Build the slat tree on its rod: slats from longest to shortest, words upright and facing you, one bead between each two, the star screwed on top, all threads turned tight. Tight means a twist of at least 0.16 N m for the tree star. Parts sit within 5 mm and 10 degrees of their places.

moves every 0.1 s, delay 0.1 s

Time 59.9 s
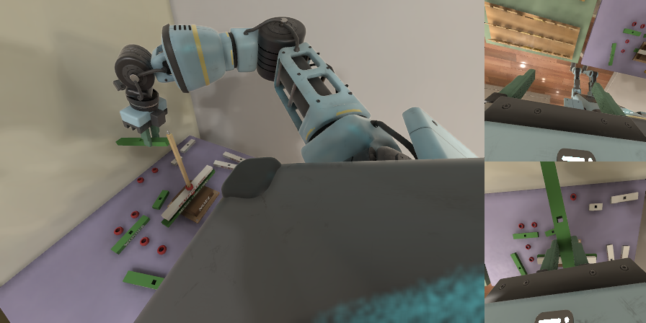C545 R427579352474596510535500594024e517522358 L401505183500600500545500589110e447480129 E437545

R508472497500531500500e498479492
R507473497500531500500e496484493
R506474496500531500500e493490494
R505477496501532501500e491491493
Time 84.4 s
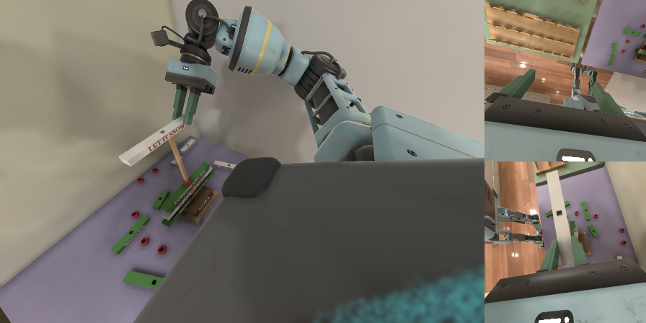C545 R459556339471579445411500546024e547539363 L401505183500600500545500589110e447480129 E437545

hold
hold
R500500501
R499500504
R499500505
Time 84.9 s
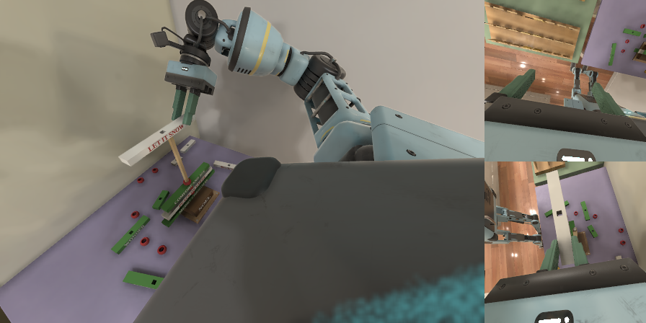C545 R459557340471579445411499546024e547539364 L401505183500600500545500589110e447480129 E437545

R499500505
R499500506
R499500506
R499500505
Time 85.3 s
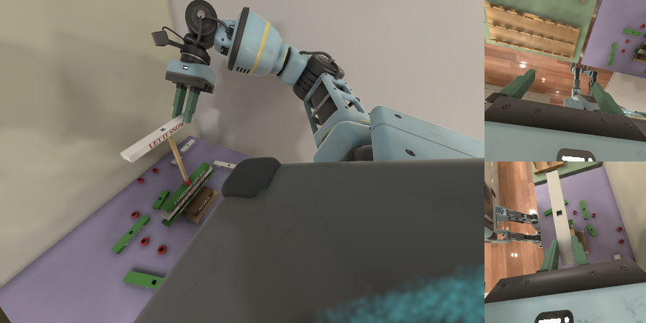C545 R458557342471579445411499546024e546539364 L401505183500600500545500589110e447480129 E437545

R499499505
R499499506
R499500506
R499500506
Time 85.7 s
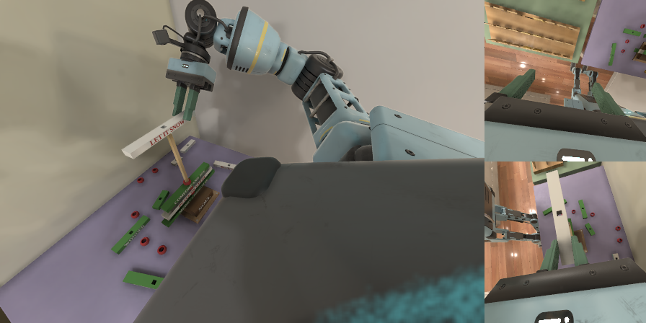C545 R458556345471579445411499546024e545539364 L401505183500600500545500589110e447480129 E437545

R499500505
R499500505501500499500
R499500505
R499501505
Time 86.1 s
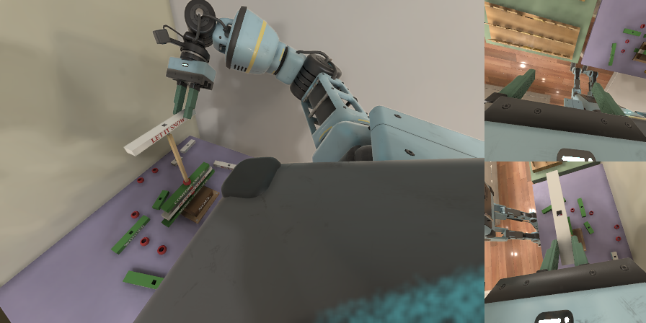C545 R457556347472579446411500546024e544539364 L401505183500600500545500589110e447480129 E437545

R499503504
R499504503
R499505502
R500506500
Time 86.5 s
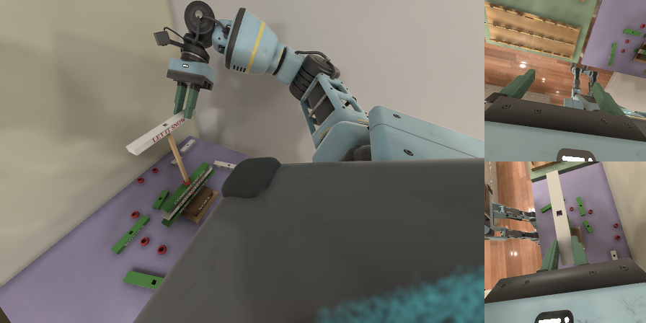C545 R457558349472579446411500546024e544539364 L401505183500600500545500589110e447480129 E437545

R500506500
R500505500
R500505500
R500505500
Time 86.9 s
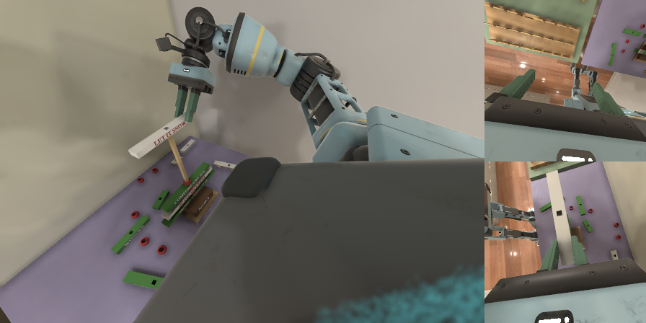C545 R457560349472579446411500546024e544540364 L401505183500600500545500589110e447480129 E437545

R500506500
R500506500
R500505500
R500504500
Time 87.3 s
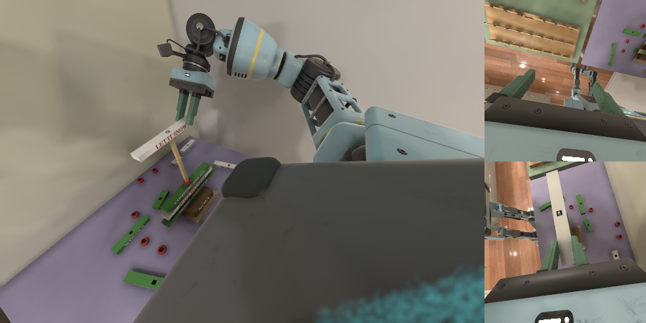C545 R457563349472579446411500546024e545541364 L401505183500600500545500589110e447480129 E437545

hold
hold
hold
R500508500e504499500
R500518500
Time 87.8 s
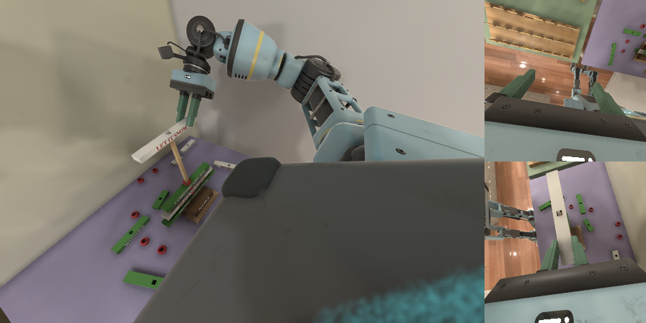C545 R457564349472579446411500546024e545541364 L401505183500600500545500589110e447480129 E437545

R500529500
R500539500
R500545500501500500500
R500547500
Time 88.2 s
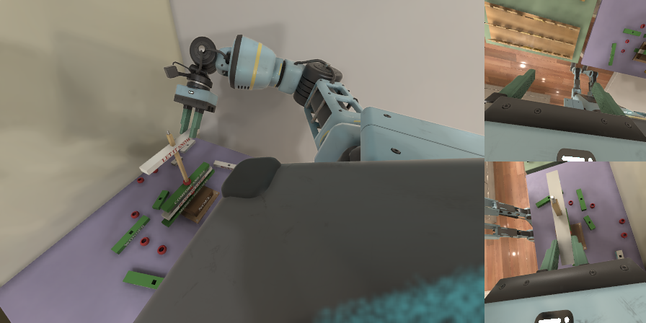C545 R457576348472579446411500546024e547544364 L401505183500600500545500589110e447480129 E437545

R500544500501501499500
R500539500
R500533500501500500500
R500529500e499503500
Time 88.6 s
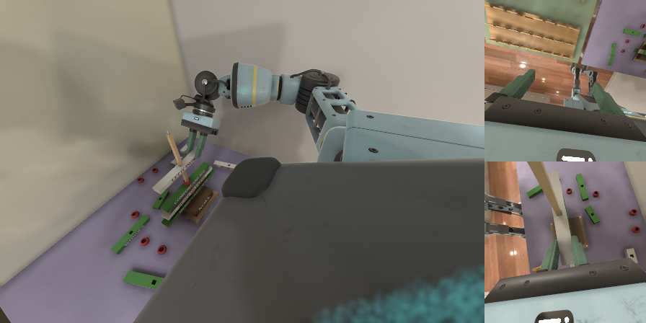C545 R457595348473580447411500546024e548548364 L401505183500600500545500589110e447480129 E437545

R500523500
R500517500
R500512500
R500506500
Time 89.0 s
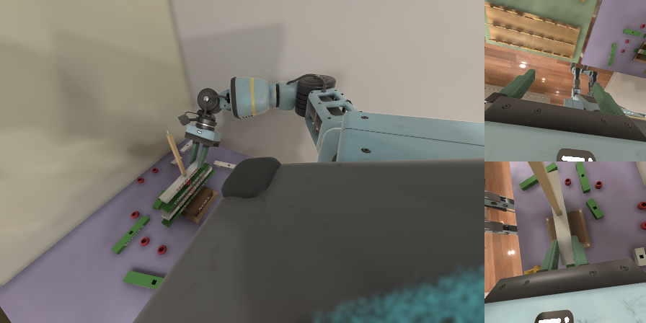C545 R457606348473581448411500546024e547550364 L401505183500600500545500589110e447480129 E437545

R500503500
R500501500
hold
hold
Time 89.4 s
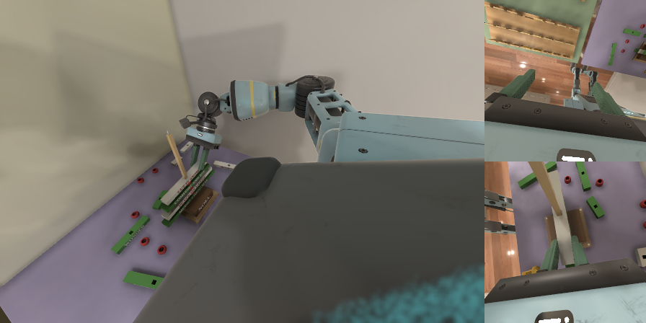C545 R457607348472581448411500546024e547550364 L401505183500600500545500589110e447480129 E437545

R500500500500500500514
hold
hold
hold
R503495505
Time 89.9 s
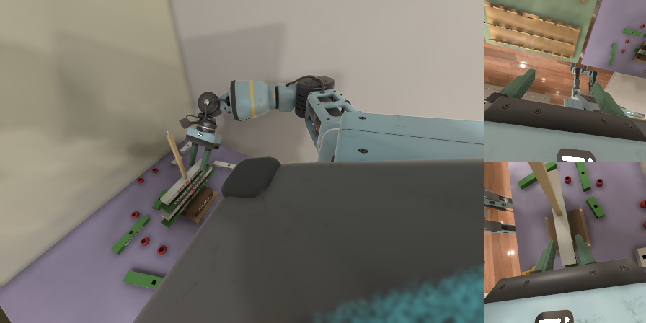C545 R457607348473581448411500546038e547551364 L401505183500600500545500589110e447480129 E437545

R508486514500499500500
R515480522500497500500
R522479526499494500500
R528486522498489501500
